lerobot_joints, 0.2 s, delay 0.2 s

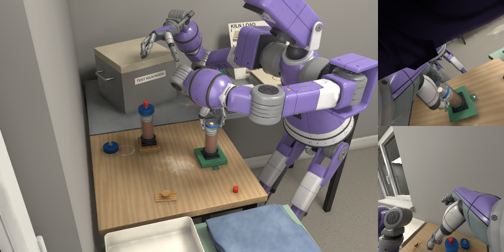R joints 37 62 38 124 -88 71 -135, 441 -302 361, 36 70 -62, 92 -17 35, 96, tips 15 -12 123, 21 106 124, 4 106 125, -13 107 122. L joints 120 -5 -90 72 127 -105 -110, 370 -101 148, 0 1 -100, 98 -20 0, 43, tips 15 -17 124, 24 -74 125, 6 -75 125, -10 -43 55. Torso joints 414. Base. Camera 1072 714 818, -50 -68 -53, -81 59 0
{"right_j1.pos": 36.7, "right_j2.pos": 62.2, "right_j3.pos": 38.4, "right_j4.pos": 123.9, "right_j5.pos": -88.1, "right_j6.pos": 70.8, "right_j7.pos": -134.7, "right_grip.pos": 100, "right_thumb_x.pos": 14.9, "right_thumb_y.pos": -12.0, "right_thumb_z.pos": 123.1, "right_index_x.pos": 21.1, "right_index_y.pos": 105.6, "right_index_z.pos": 124.2, "right_middle_x.pos": 3.9, "right_middle_y.pos": 106.3, "right_middle_z.pos": 125.3, "right_ring_x.pos": -12.5, "right_ring_y.pos": 106.7, "right_ring_z.pos": 121.6, "left_j1.pos": 119.8, "left_j2.pos": -5.3, "left_j3.pos": -90.1, "left_j4.pos": 71.8, "left_j5.pos": 126.8, "left_j6.pos": -105.4, "left_j7.pos": -109.6, "left_grip.pos": 44, "left_thumb_x.pos": 14.9, "left_thumb_y.pos": -17.1, "left_thumb_z.pos": 124.3, "left_index_x.pos": 23.9, "left_index_y.pos": -74.4, "left_index_z.pos": 125.4, "left_middle_x.pos": 6.5, "left_middle_y.pos": -74.9, "left_middle_z.pos": 125.3, "left_ring_x.pos": -9.9, "left_ring_y.pos": -43.3, "left_ring_z.pos": 55.4, "t1.pos": 414.3, "forward.pos": 0.0, "left.pos": 0.0, "turn_left.pos": 0.0}

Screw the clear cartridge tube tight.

{"right_j1.pos": 36.9, "right_j2.pos": 62.5, "right_j3.pos": 38.3, "right_j4.pos": 123.9, "right_j5.pos": -88.0, "right_j6.pos": 70.8, "right_j7.pos": -134.5, "right_grip.pos": 100, "right_thumb_x.pos": 14.9, "right_thumb_y.pos": -12.0, "right_thumb_z.pos": 123.1, "right_index_x.pos": 21.1, "right_index_y.pos": 105.6, "right_index_z.pos": 124.3, "right_middle_x.pos": 3.9, "right_middle_y.pos": 106.3, "right_middle_z.pos": 125.3, "right_ring_x.pos": -12.6, "right_ring_y.pos": 106.7, "right_ring_z.pos": 121.6, "left_j1.pos": 120.1, "left_j2.pos": 3.9, "left_j3.pos": -90.0, "left_j4.pos": 80.9, "left_j5.pos": 129.6, "left_j6.pos": -89.2, "left_j7.pos": -87.2, "left_grip.pos": 51, "left_thumb_x.pos": 15.5, "left_thumb_y.pos": -13.7, "left_thumb_z.pos": 124.5, "left_index_x.pos": 24.0, "left_index_y.pos": -77.8, "left_index_z.pos": 125.6, "left_middle_x.pos": 6.5, "left_middle_y.pos": -77.4, "left_middle_z.pos": 125.5, "left_ring_x.pos": -9.8, "left_ring_y.pos": -42.9, "left_ring_z.pos": 55.8, "t1.pos": 413.0, "forward.pos": 0.0, "left.pos": 0.0, "turn_left.pos": 0.0}
